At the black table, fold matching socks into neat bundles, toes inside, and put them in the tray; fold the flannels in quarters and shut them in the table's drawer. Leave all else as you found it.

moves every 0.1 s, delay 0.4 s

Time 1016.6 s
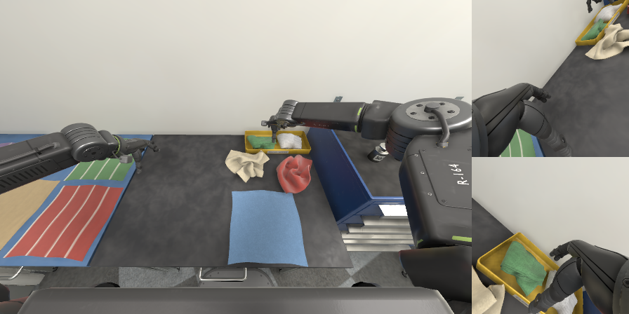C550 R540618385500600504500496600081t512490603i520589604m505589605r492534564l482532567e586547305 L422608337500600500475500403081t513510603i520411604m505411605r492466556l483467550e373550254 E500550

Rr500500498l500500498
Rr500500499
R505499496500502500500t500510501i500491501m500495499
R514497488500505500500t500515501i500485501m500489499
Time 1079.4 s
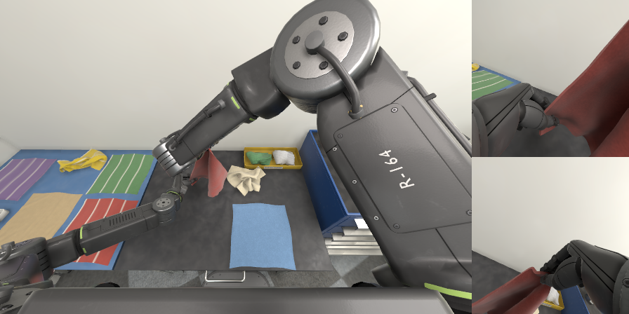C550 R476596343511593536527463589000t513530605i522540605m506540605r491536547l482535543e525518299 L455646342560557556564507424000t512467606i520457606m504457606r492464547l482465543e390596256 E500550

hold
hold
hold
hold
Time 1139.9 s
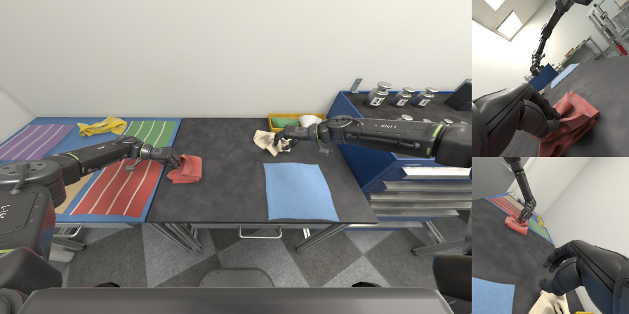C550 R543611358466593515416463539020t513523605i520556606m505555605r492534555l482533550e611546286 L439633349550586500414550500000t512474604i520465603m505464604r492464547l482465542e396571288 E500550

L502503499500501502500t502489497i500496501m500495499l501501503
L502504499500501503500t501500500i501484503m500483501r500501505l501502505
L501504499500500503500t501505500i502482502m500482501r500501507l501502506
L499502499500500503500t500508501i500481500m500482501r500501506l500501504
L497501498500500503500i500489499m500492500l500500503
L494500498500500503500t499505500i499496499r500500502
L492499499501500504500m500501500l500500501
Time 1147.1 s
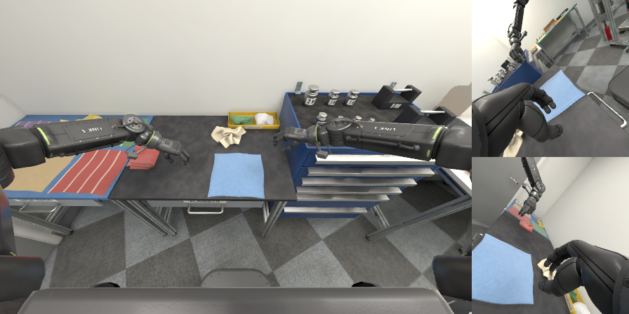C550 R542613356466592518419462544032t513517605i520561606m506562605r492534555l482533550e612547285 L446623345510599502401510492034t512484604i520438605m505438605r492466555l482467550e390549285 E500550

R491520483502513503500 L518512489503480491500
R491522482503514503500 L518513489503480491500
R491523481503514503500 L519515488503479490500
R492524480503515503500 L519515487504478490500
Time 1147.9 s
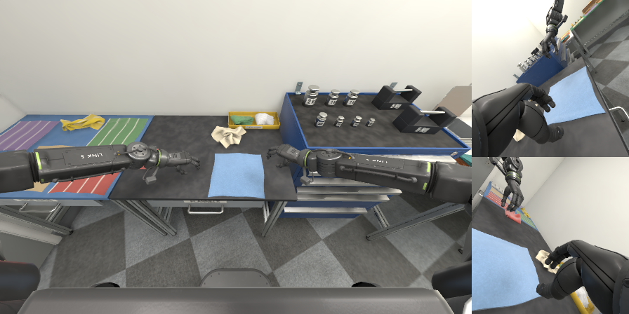C550 R537625348468589531435455561035t513515605i520563606m506564605r492534555l482533550e617563277 L457631340524596515415528456035t512484604i520437605m505437605r492466555l482467550e384555278 E500550

R491528478504515503500 L518521485507478493500
R491528478504514502500 L517523485508478494500
R491528478504514502500 L516523485508479495500
R492528478504513502500e487530489 L515524486507480495500e516537504
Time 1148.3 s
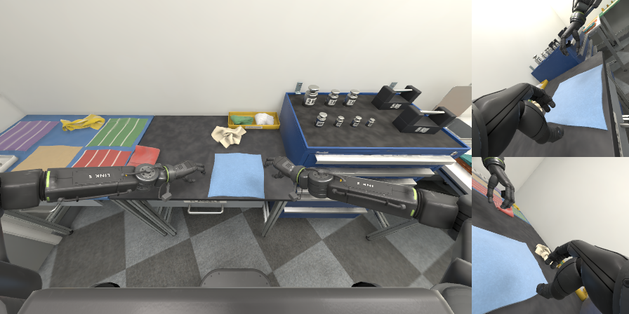C550 R534635341471587540449451570035t513515605i520563606m506564605r492534555l482533550e617578270 L464638336527592528434539436035t512484604i520437605m505437605r492466555l482467550e384563276 E500550

R492527479504512502500 L515523486507481496500
R493525480503511502500 L514522487507482496500
R494523481503511501500 L513521488506483496500
R494521483503510501500 L511520488505485496500
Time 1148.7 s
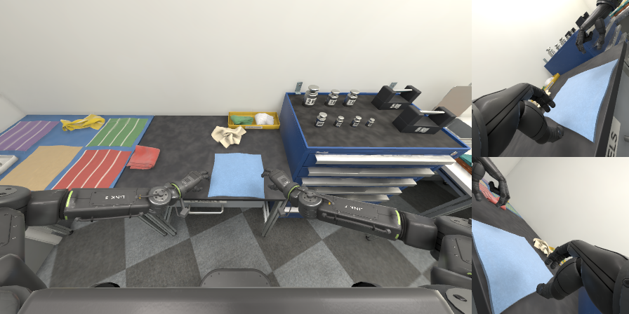C550 R532645334476584548462446575035t513515605i520563606m506564605r492534555l482533550e614589265 L469645332524587542453548426035t512485604i520437605m505437605r492466555l482467550e387575276 E500550

R494518485502508501500 L509517489505487497500
R496513490502506501500 L506512492
R498506494
R500502497500501500500
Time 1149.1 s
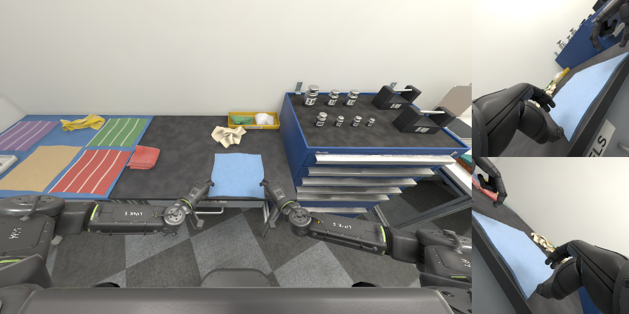C550 R530651329480583553471444577035t513515605i520563606m506564605r492534555l482533550e609597262 L472651329520584550468554422035t512485604i520437605m505437605r492466555l482467550e393587276 E500550

R500500499 L500500499500499500500
hold
hold
hold
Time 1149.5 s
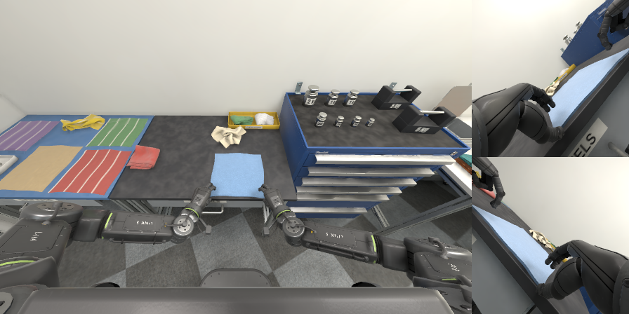C550 R529654327482582555475442578035t513515605i520563606m506564605r492534555l482533550e607601260 L474654328518582554474557422035t512485604i520437605m505437605r492466555l482467550e396592276 E500550

hold
hold
R501499499
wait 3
R500505500t500499500i500502500m500501500 L500504499t500503500i500497500m500497500
R500510499t500498500i500503500m500502500 L500509499
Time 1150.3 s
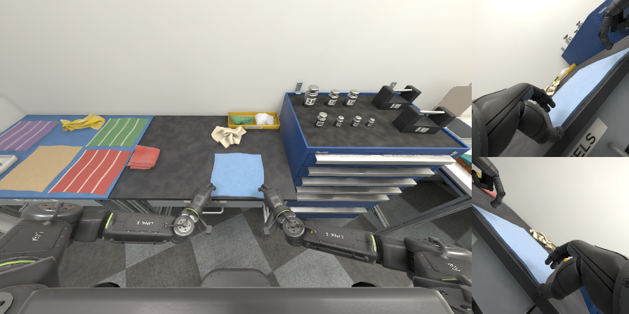C550 R529655327482582555475443578035t513515605i520563606m506564605r492534555l482533550e607600260 L474654328517582554475557422035t512485604i520437605m505437605r492466555l482467550e397592276 E500550

R500513499m500502500 L499513499
R500513498t500498500 L499514499e505504502
R500512498 L499512499
R499511498 L499511499
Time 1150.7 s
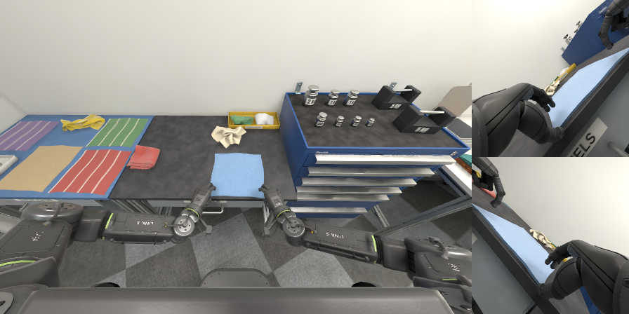C550 R529656327482582555475443578037t513515605i520564606m506564605r492534555l482533550e607601260 L474655328517582554475557422039t512486604i520435605m505435605r492466555l482467550e397592276 E500550

R500509498 L500508498
R500506498 L500506498
R500503497 L500503497
R500501496 L500501496
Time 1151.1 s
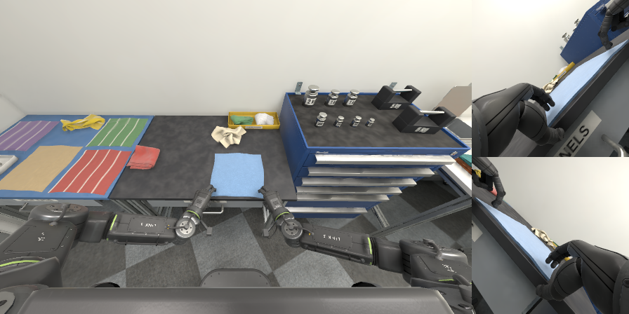C550 R529661327482582555475443578040t512513605i520566606m506566606r492534555l482533550e605603259 L473660328517582554475557422040t512487604i520434605m505434605r492466555l482467550e399594276 E500550

R500500494 L500500494
R500500492 L500500492
R500500490i499499499 L499500490
R500500489 L499499488
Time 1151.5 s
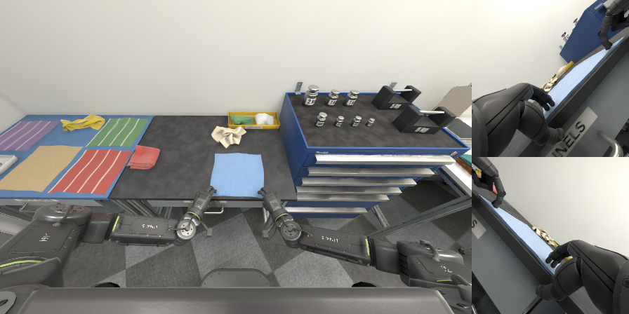C550 R529662326482582555475442578041t512513605i520567606m506567606r492534555l482533550e605603259 L473662327517582555475557422041t512487604i520434605m505434605r492466555l482467550e399595276 E500550

R500500488e502499498 L500499487
R500500488i500498500e502499498 L500499487m500501500
R500500491m499498499e501499499 L500500490
L500500494
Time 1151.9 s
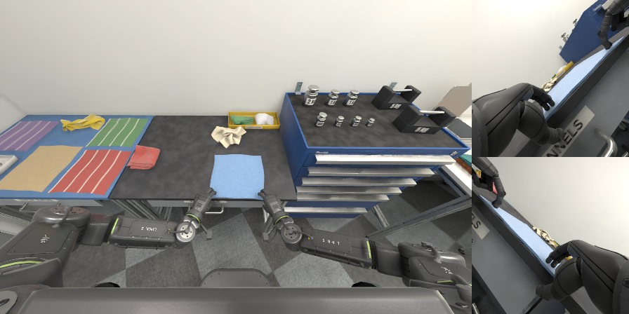C550 R529662324482582555475443578041t513513605i520567605m506567606r492534555l482533550e605603258 L473662324517582554475557422041t512487604i520434605m505433605r492466555l482467550e398595275 E500550

hold
hold
Rm500498500
hold
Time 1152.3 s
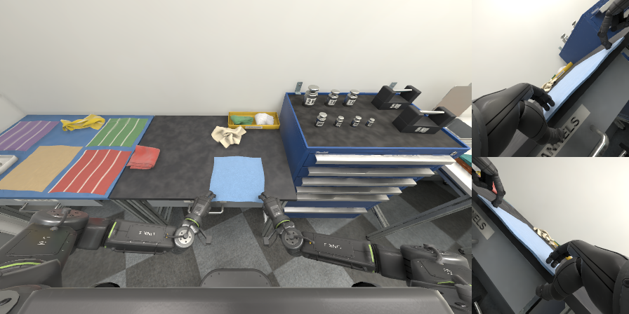C550 R529662321482582555475443578041t513513605i520565605m505566605r492534555l482533550e606603257 L473662321517582555475557422041t512487604i520434605m505434605r492466555l482467550e398596274 E500550

R500499499t500505500i500495500m500495500 L500499500t500495500i500505500m500505500
R499498500 L501498500
R499497501t500505500 L501497501i500505500m500505500
R499497502t500505500i500495500m500495500 L501497501t500496500i500505500m500505500
R499497502t500505500i500495500m500495500 L501497502m500505500
R498497502t500505500i500495500m500495500 L501497502t500497500i500504500m500505500
R498497502t500505500i500495500m500495500 L501496502t500497500i500505500m500505500
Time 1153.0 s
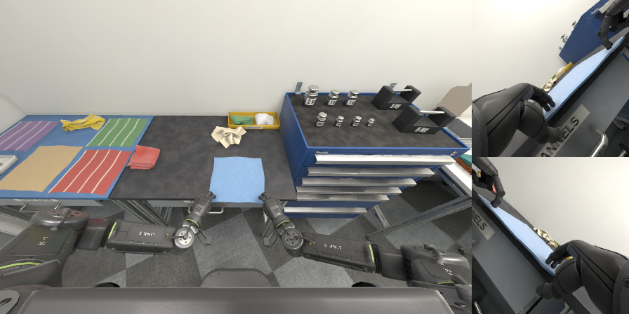C550 R529661321482582555475442578033t513517605i520562605m505564605r492534555l482533550e606603257 L473661321517582555475557422033t512483604i520438605m505437605r492466555l482467550e398596274 E500550

R498496502t500505500i500495500m500495500 L502496502t500497500m500506499
Rt500505500i500494500m500495500 L501496502t500497500i500505500m500506499
R499496501t500505500i500494500m500495500 L502496502t500497500i500505500m500505500
R499496501t500505500i500494500m500495500 L501496502t500496500i500505500m500505500
